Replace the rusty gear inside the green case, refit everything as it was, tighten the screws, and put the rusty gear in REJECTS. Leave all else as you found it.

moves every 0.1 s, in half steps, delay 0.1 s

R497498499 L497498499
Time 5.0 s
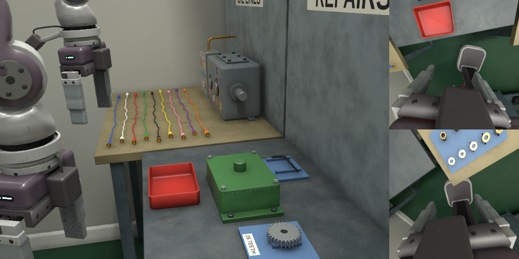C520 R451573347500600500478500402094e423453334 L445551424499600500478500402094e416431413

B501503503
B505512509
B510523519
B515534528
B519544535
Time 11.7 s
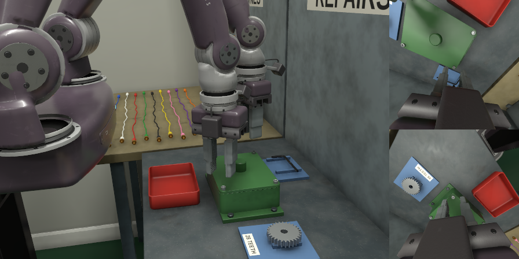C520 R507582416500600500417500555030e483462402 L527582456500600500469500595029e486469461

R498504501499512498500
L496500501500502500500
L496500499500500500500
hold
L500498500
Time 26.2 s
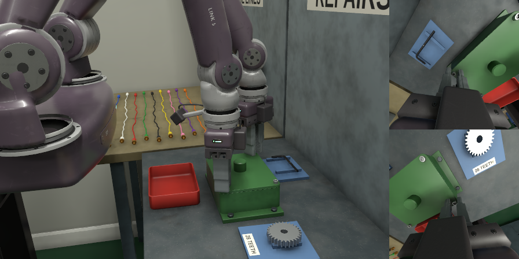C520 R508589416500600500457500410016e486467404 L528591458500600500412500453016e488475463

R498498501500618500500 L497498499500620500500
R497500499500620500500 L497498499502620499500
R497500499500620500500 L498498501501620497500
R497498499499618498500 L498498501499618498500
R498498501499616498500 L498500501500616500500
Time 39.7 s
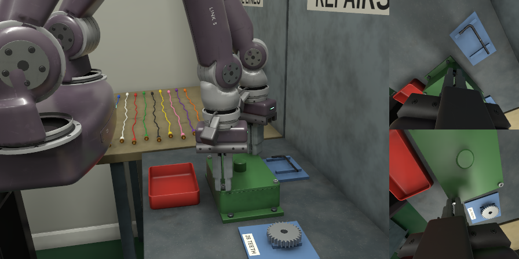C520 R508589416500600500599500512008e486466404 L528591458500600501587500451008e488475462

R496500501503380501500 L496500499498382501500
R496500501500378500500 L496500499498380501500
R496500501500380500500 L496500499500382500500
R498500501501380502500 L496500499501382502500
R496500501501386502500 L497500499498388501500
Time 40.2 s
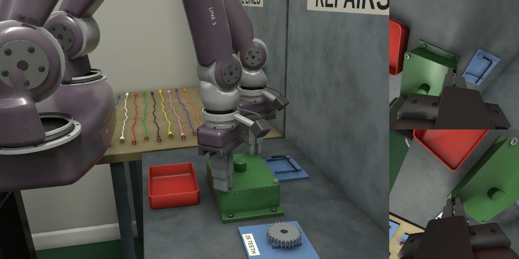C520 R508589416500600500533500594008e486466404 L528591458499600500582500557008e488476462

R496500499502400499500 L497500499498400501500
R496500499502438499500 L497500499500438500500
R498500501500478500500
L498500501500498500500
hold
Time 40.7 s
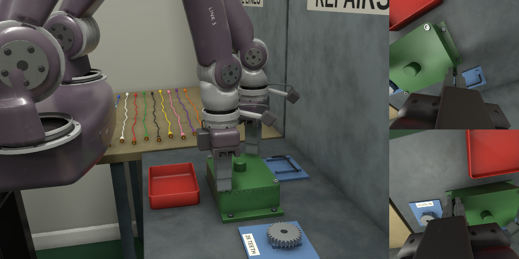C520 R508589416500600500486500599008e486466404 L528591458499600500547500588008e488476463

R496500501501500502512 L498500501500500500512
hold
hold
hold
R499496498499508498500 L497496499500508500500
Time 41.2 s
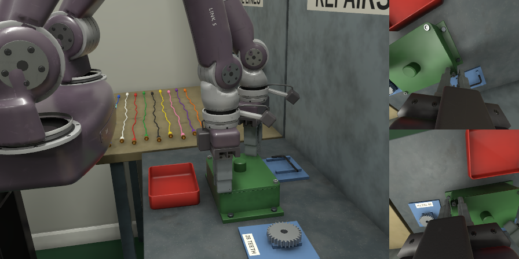C520 R508589416499600500486500599020e486466404 L528591458499600500547501588020e488476463

R499490498499544498500 L497488499500546500500
R497482499500586500500 L497480499500586500500
R500476500500604500500 L496476499499604498500
R503476501500606500500 L494476500500608500500
R507482502499604498500 L489482500500604500500
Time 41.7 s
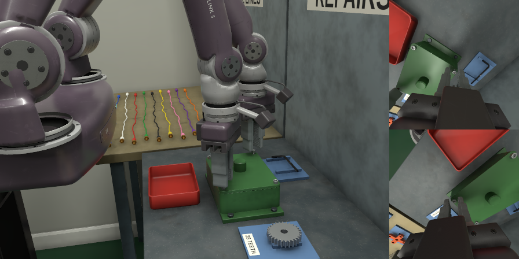C520 R508584416500600501555500583020e484463403 L527586458499600500594500534020e486472463

R513488502497602499500 L484488497500600500500
R516494503500600500500 L482494498500600500500
R517496500500604500500 L480496497500604500500
R522498503500608500500 L473498497500608500500
R527498503499608498500 L469498496500608500500
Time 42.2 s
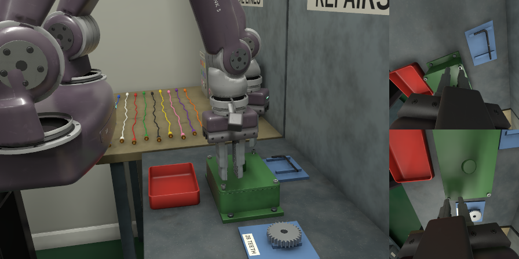C520 R513583417500600500600500501020e485463402 L522585457500600500581500442020e483469462

R529500503497608499500 L466500495500610500500
R531498504500608500500 L466498495500608500500
R531498504500610500500 L467498497502610499500
R531498504499610498500 L467500497502608499500
R529500504499608498500 L466500495500608500500
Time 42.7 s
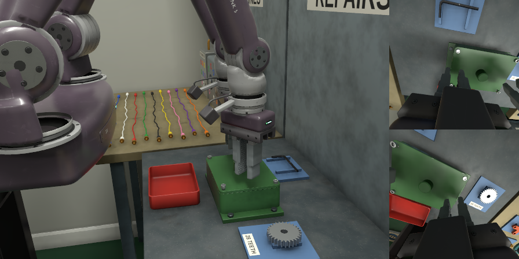C520 R522583418500600500553500415020e489466402 L514585456501600501492501400020e479466461

R529500504499608498500 L464498496500608500500
R529500503499608498500 L466498495500608500500
R530498502499610498500 L466498495500610500500
R529498503499608498500 L469500496500608500500
R523498505499606498500 L473500497502606499500
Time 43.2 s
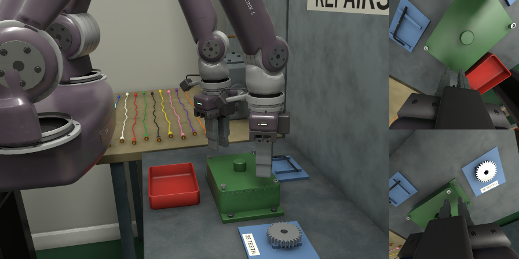C520 R530583419500600499455499411020e493470402 L505585454501600499411500455020e475464460

R518500502499604498500 L480500497502606499500
R513502502499606498500 L482504498501606502500
R511510500501608497500 L487510498500608500500
R507516502501606497500 L489514498500606500500
R504516501499608498500 L493516498500608500500
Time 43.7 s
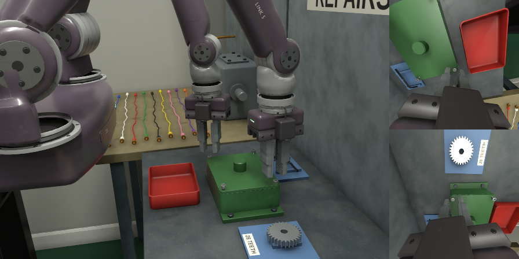C520 R534585420500600500401500490020e496473403 L501587454500600499414500551020e475465460

R500516500500608500500 L497518499500606500500
R497516499499606498500 L498518501499606498500
R497516499499602498500 L496514501499602498500
R496508501500562500500 L498506501500562500500
R498500501500522500500 L497502499500522500500
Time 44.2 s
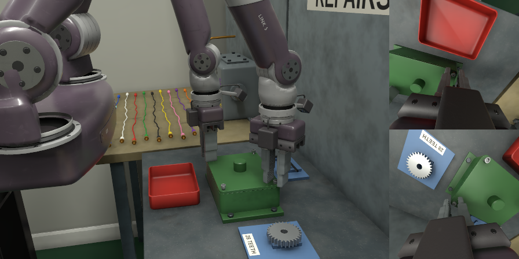C520 R534589420499600500428499570020e497476403 L501591454499600499483501599020e477468459

L497502499
R499500498
R497500499500500500495 L497502499500500500496
R497496499 L497498499
R498494501500494500484 L496496499500494500484
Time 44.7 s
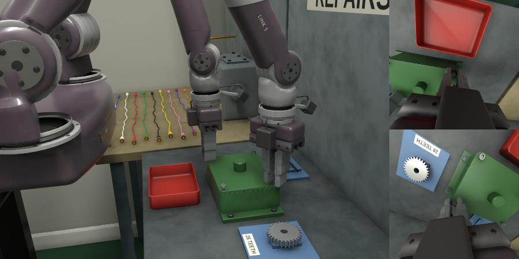C520 R534589420499600500430499571015e497476403 L501591454500600499486501599016e477468459

R498494501499472498500 L497496499500472500500
R496496501499446498500 L498496501500444500500
R496496501500416500500 L498496501500414500500
R496496501501392502500 L498496501500394500500
R496496501501380502500 L498496501500382500500
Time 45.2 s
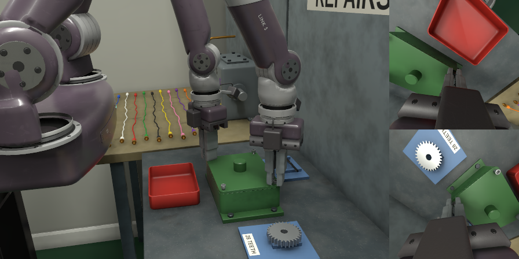C520 R535589420500600500402500519009e497476403 L501591453500600499432501573008e477467459

R496496501501380502500 L496496501500382500500
R496496501501382502500 L496496501500382500500
R496496501501380502500 L496496501500380500500
R494496502501380502500 L496496501500382500500
R494496502501382502500 L494496502498382501500
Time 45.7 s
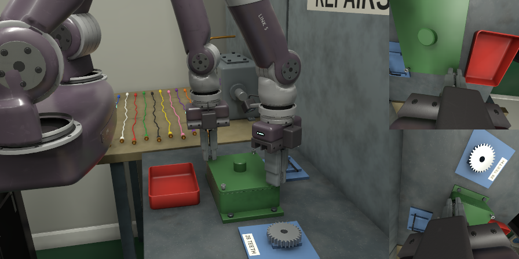C520 R535589420500600500440500420009e497476403 L501591453501600500404501471008e477467459

R494496502501382502500 L494496502498382501500
R494496502501380502500 L494496502499380503500
R496496501501378502500 L494496502501380502500
R496496501501378502500 L494496502501380502500
R496496501500382500500 L494496502498382501500
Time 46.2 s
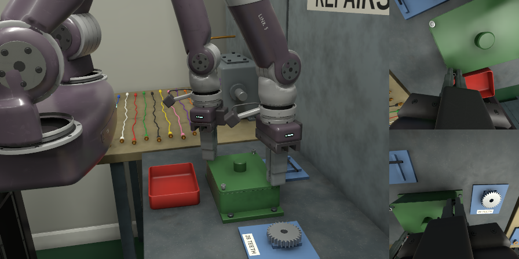C520 R535589420500600500546500411009e497476403 L501591454501600501484501401008e477467459

R496496501500380500500 L494496500498380501500
R496496501501382502500 L494496500501380502500
R496496501501380502500 L494496500499380503500
R496496501500382500500 L494496500498382501500
R496496501502382499500 L494496500500382500500
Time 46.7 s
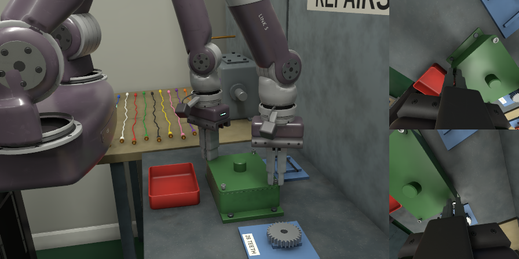C520 R535589420500600500600500502009e497476403 L501591454500600500582500442008e477467459

R496496501503380501500 L493496498500380500500
R496496499501380502500 L493496498498380501500
R496496501500382500500 L495496498498382501500
R496496501502382499500 L495496498498380501500
R496496501503386501500 L495496498500386500500
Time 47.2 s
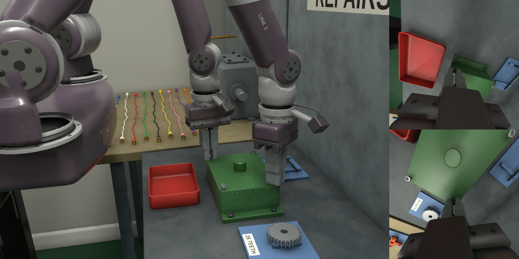C520 R534589420500600500542500591009e497476403 L501591454500600500588500548008e477467459

R496496501501404502510 L496496499500406500510
R496496501500466500507 L496496499498468501508
R498496501500534500500 L497498499498532501500
R500498500500582500500 L500500500500582500500
R499500498499608498500 L500500500502608499500
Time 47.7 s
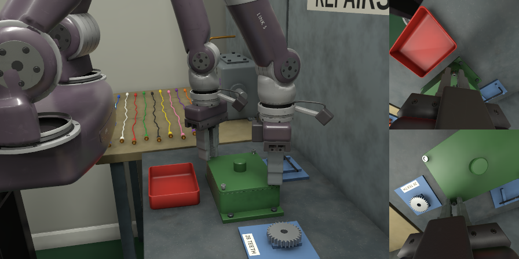C520 R534589420500600500533500594016e497476403 L501590454500600500583500556016e477467459

R497500499499618498500 L497498499500618500500
R497498499499620498500 L497498499500620500500
R498498501500620500500 L498498501500620500500
R498498501500618500500 L498500501500618500500
R497498499499620498500 L498500501500618500500
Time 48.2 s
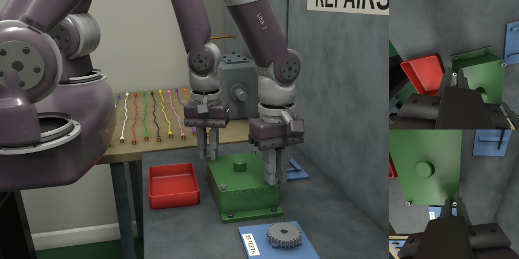C520 R534589420500600500599500513016e497476403 L501590454500600500587500451016e477467459

R497498499499620498500 L498498501500620500500
R498498501500618500500 L497498499500618500500
R498498501500620500500 L499498498500620500500
R497498499500620500500 L500498500500620500500
R497498499500618500500 L498498501499618498500
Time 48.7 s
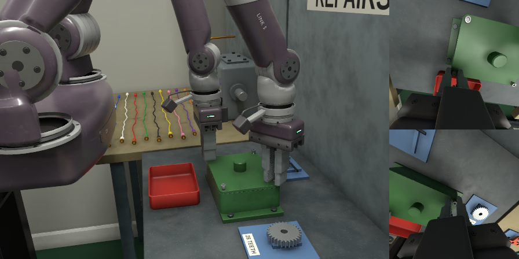C520 R534589420500600500554500416016e496476403 L501590454500600500494500400016e477467459

R500498500500620500500 L497500499499620498500
R498498501499620498500 L497498499502620499500
R497500499499618498500 L498498501502620499500
R497500499500618500500 L498498501500620500500
R500498500500620500500 L497500499500620500500
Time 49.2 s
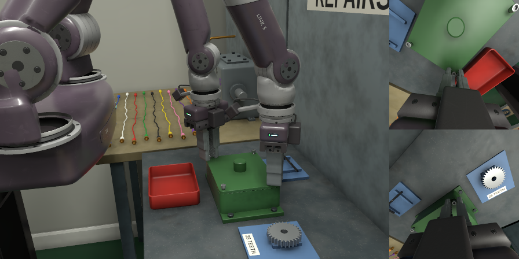C520 R534589420500600500448500414016e496476403 L501590454500600500407500463016e477467459

R500498500500618500500 L497498499500618500500
R498498501499618498500 L497498499499618498500
R497498499499620498500 L500498500499618498500
R497498499500620500500 L498498501502618499500
R498498501500618500500 L498498501502618499500
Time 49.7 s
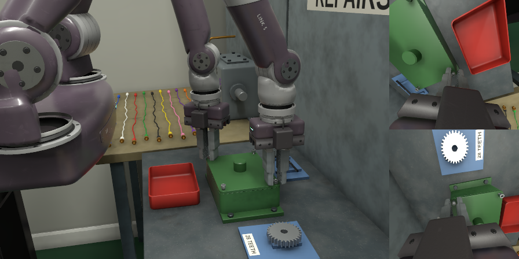C520 R534589420500600500400500509016e496476403 L501590454500600500425500566016e477467459

R498498501499612498500 L497500499500614500500
R498498501499596498484 L497500499500596500484
R498498501500534500500 L498498501500534500500
R496498501500468500500 L498498501499468498500
R496498501500418500500 L498498501499418498500
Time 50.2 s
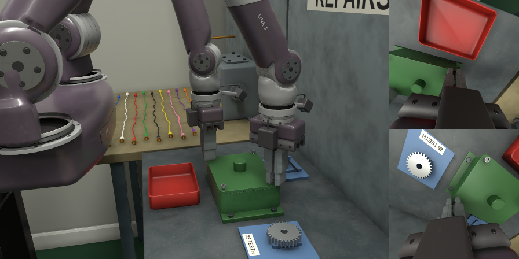C520 R535589420500600500417500556009e496476403 L501591453500600500466500594008e477467459

R496498501501390502500 L498498501500390500500
R496498501501380502500 L498498501498382501500
R496498501501380502500 L499498503500382500500
R496498501501382502500 L497498503500382500500
R496498501501380502500 L497498503500380500500
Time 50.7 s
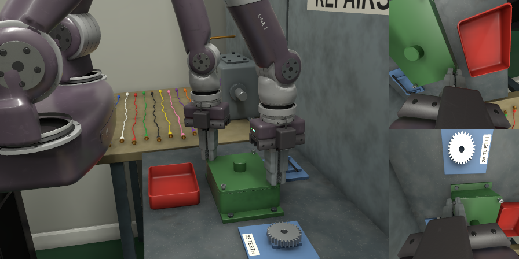C520 R535589420500600500411500454009e496476403 L501591453501600499401501516008e477467459

R496498501500380500500 L497498503501380502500
R496498501500380500500 L495498504501380502500
R496498501501382502500 L495498504500382500500
R496498501501382502500 L493498505500382500500
R496498501500382500500 L492498503499380503500
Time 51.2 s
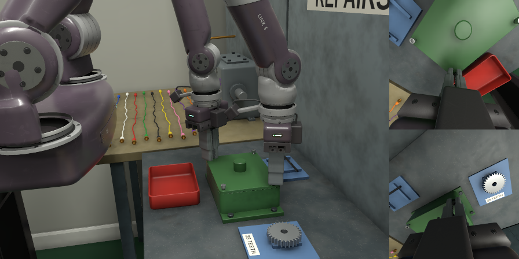C520 R535589420500600500503500400009e496476403 L502591453501600500443501418008e477467459

R496498501500382500500 L492498503499380503500
R496498501500380500500 L492498503501380502500
R496498501501380502500 L492498501501382502500
R496498501501382502500 L492498501499382503500
R496498501500382500500 L492498501498382501500
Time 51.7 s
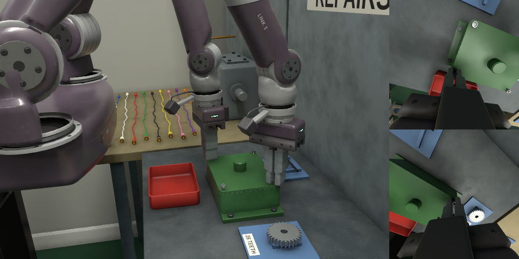C520 R535589420500600500591500459009e496476403 L502591454500600501549500413008e477467459

R496498501502380499500 L491498499498380501500
R496498501503380501500 L493498498498380501500
R496498501501382502500 L493498498499382503500
R496498501500380500500 L493498498499380503500
R496498501502380499500 L495498498500380500500
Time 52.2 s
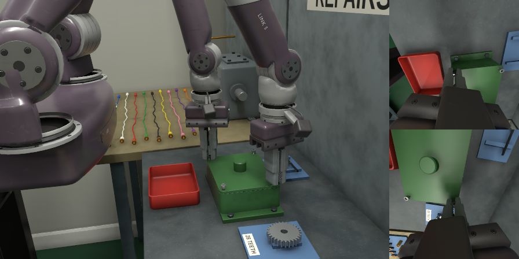C520 R535589420500600500577500563009e496476403 L501591454500600500600500505008e477467459

R496498501503380501500 L495498498500382500500
R496498501501386502500 L495498498498388501500
R496498501501400502500 L497498497498400501500
R496498501500440500500 L497498497500440500500
R496498501502478499500 L497498499500476500500
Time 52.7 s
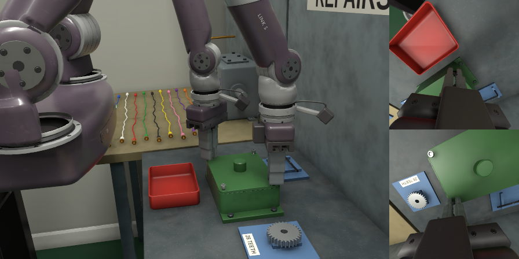C520 R535589420500600500497500600008e496476403 L501591454499600500557500582008e478467459

hold
hold
R496498501500528500510 L497498499500528500510
R496498501500558500507 L497498499500560500508
R498498501500588500500 L497498499500588500500
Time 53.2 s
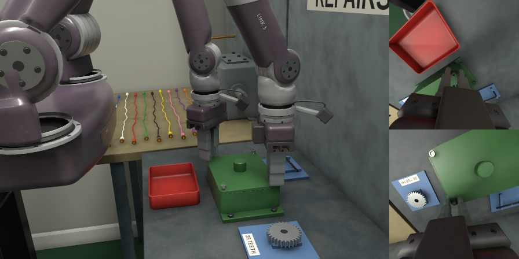C520 R534589420500600500516500599017e496476403 L501590454499600500571500570017e478467459

R497498499500608500500 L498498501500608500500
R499498498500618500500 L500498500500618500500
R500498500500618500500 L498498501500618500500
R498500501500620500500 L497500499500620500500
R496500499497620499500 L497500499500620500500
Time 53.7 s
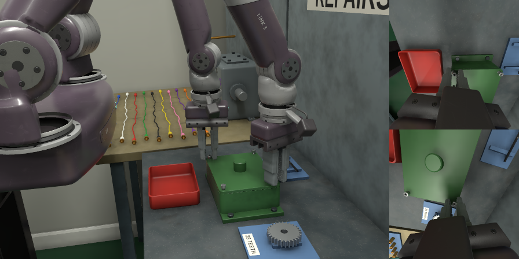C520 R534589420500600501594500534015e496476403 L501590454500600501596500472016e478467458

R497498499497620499500 L498498501500620500500
R498498501500618500500 L498498501500618500500
R498498501500618500500 L498500501500618500500
R497498499500620500500 L497500499500620500500
R497498499499618498500 L497498499500618500500
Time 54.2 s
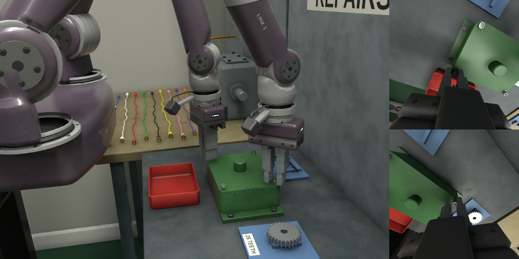C520 R534589420500600500572500430015e496476403 L501591454500600500516500401016e478467459

R497498499499618498500 L500498500500618500500
R498498501500618500500 L500498500502620499500
R500500500500620500500 L497498499502620499500
R499500498500620500500 L497498499500620500500
R497498499499620498500 L498500501500620500500
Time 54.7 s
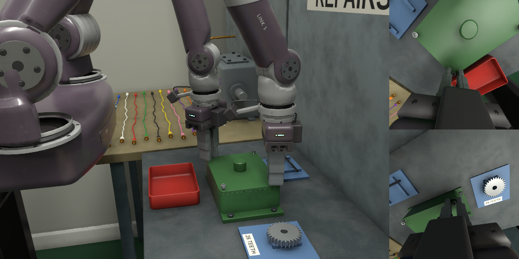C520 R534589420500600500469500405015e496476403 L501590454500600500418500442016e478467458

R498498501499620498500 L498500501500620500500
R498498501500620500500 L497498499500620500500
R497498499500620500500 L497498499499618498500
R497498499499620498500 L498498501499620498500
R498498501499620498500 L498498501500620500500
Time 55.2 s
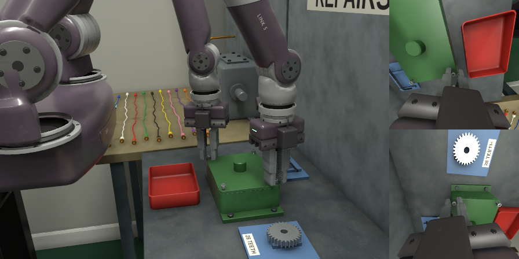C520 R534589420500600500401500486015e496476403 L501591454500600499412501548016e478467459

R498498501500618500500 L497498499502618499500
R497500499500612500500 L497498499500612500500
R497500499499596498484 L500498500500596500484
R498498501499534498500 L500500500499534498500
R496496501500468500500 L497500499499468498500
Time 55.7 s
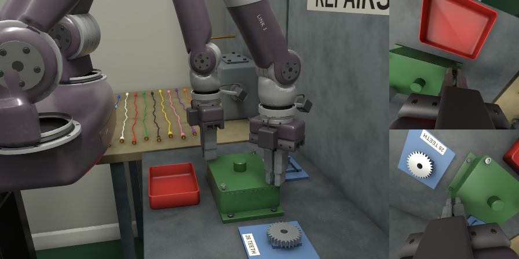C520 R534589420500600500423500564009e496476403 L501590454500600500476500597008e478467459

R496496501501418502500 L496500501500418500500
R496496501501390502500 L496500501500392500500
R496496501500378500500 L496500501500380500500
R496496501500378500500 L496500501500378500500
R496496501501380502500 L496500501498382501500
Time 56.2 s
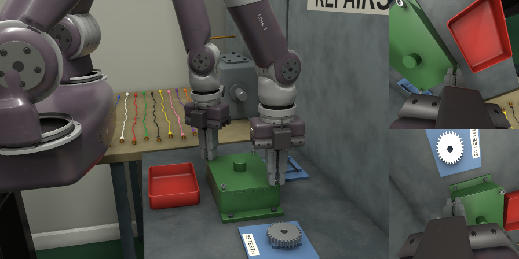C520 R535589420501600500403500474009e496476403 L501590453501600500407501536008e478466459

R496496501501380502500 L496500501498382501500
R496496501501382502500 L496500501501382502500
R496496501501380502500 L496500501501380502500
R496496501501380502500 L494500502500382500500
R496496501500380500500 L494500502500380500500
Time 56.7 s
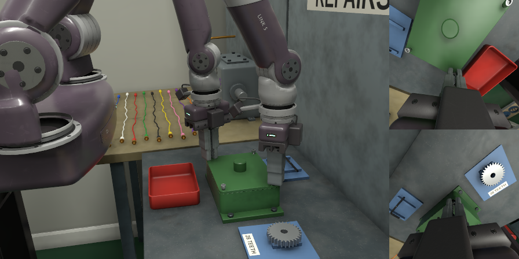C520 R535589420500600500480500402009e496476403 L501590453501600500426501433008e478466458

R496496501500378500500 L494500502498380501500
R496496501501380502500 L494500502498382501500
R496496499501382502500 L494500502499382503500
R496496499500380500500 L494500502501380502500
R496496499500380500500 L494500500500378500500
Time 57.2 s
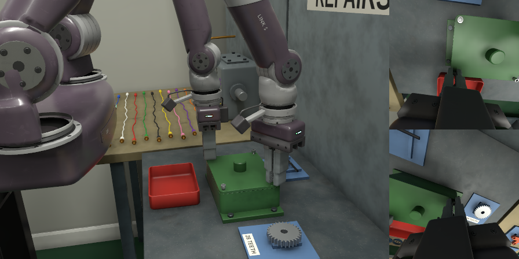C520 R535589420500600500580500440009e496476403 L501590454500600501528500404008e478466458

R496498499500382500500 L494500500500380500500
R496498499500382500500 L494500500498382501500
R496496499500380500500 L494500500498382501500
R496496501500380500500 L494500500499380503500
R496496501500382500500 L494500500501380502500
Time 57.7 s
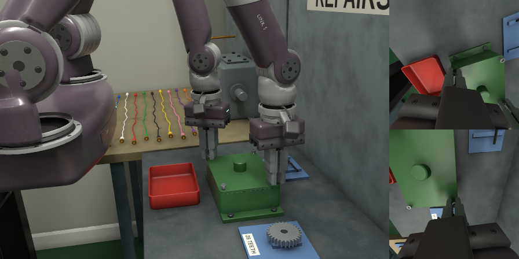C520 R535589420500600500589500546009e496476403 L501590454500600500599500484008e478466459

R496498501501382502500 L496500499500382500500
R496498501501380502500 L496500499500382500500
R496498501500388500500 L496500499498388501500
R496498501500406500510 L496500499498404501510
R496498501500466500507 L496500499500466500508
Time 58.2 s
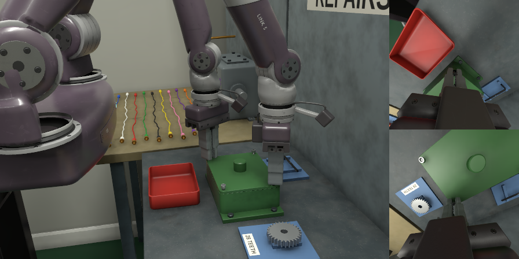C520 R534589420500600500506500600019e496476403 L501590454499600500564501577018e478467459

R498496501500532500500 L498498501500534500500
R499498498500582500500 L500498500500582500500
R499500498500608500500 L500498500500608500500
R500500500500618500500 L499498498500618500500
R498498501499620498500 L499498498500618500500
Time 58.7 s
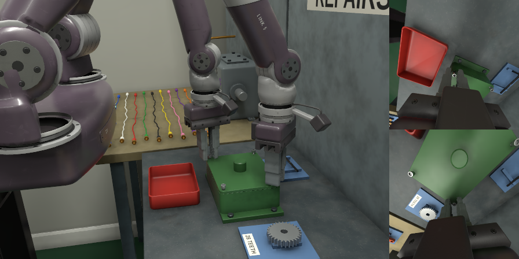C520 R534589420499600500570500571016e496476403 L501590454499600500599501515016e478467459

R498498501499618498500 L498498501500618500500
R497498499499618498500 L498498501499620498500
R497498499500620500500 L498498501499620498500
R498498501500620500500 L497500499500620500500
R498498501499620498500 L497500499502618499500
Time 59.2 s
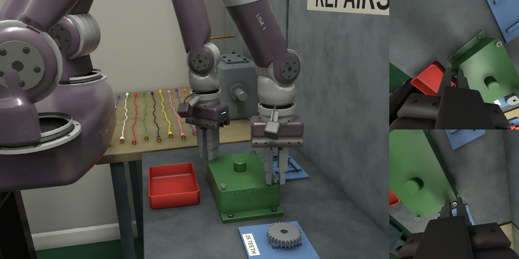C520 R534589420500600500595500468016e496476403 L501590454500600500557500418016e478467459

R497498499499620498500 L500498500502618499500
R497498499500618500500 L498498501500620500500
R497498499500618500500 L497500499500620500500
R500500500500618500500 L497500499500618500500
R498500501500620500500 L498498501500618500500
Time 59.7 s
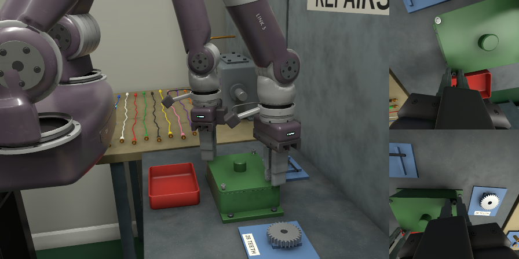C520 R534589420500600500513500401016e496476403 L501591454500600500451500413016e478467458

R497498499500618500500 L498498501502618499500
R497498499499618498500 L497498499502620499500
R498498501499620498500 L497498499500620500500
R498498501500620500500 L498498501500618500500
R498498501500620500500 L498500501500620500500
